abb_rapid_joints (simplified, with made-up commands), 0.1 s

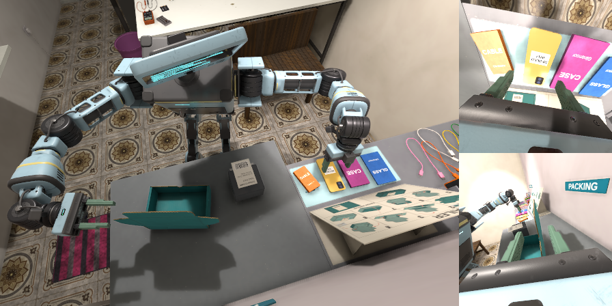R joints 133 39 -96 54 -1 77 97, 648 -179 257, -4 99 -11, 100 4 0, 50. L joints 145 95 -96 105 -93 95 21, 419 576 87, 21 6 -98, -20 98 2, 85. Torso joints 321. Base. Camera 788 196 862, -49 -4 -87, -2 100 -4
T_ROB_R: MoveAbsJ [133.2,38.9,-96.3,54.4,-1.1,77.4,96.6], v10, fine, tool0;
T_ROB_R: g_MoveTo 50.4;
T_ROB_L: MoveAbsJ [145.2,94.8,-95.7,104.5,-92.9,95.3,20.6], v10, fine, tool0;
T_ROB_L: g_MoveTo 85.1;
Set_torso [321.0];
Set_base [0.0,0.0,0.0];

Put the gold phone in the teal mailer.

T_ROB_R: MoveAbsJ [133.2,38.8,-96.3,54.2,-1.1,77.5,96.6], v10, fine, tool0;
T_ROB_L: MoveAbsJ [141.3,96.7,-97.9,106.0,-94.5,89.4,21.0], v300, fine, tool0;
T_ROB_L: g_MoveTo 82.1;
Set_base [0.0,-0.2,0.0];
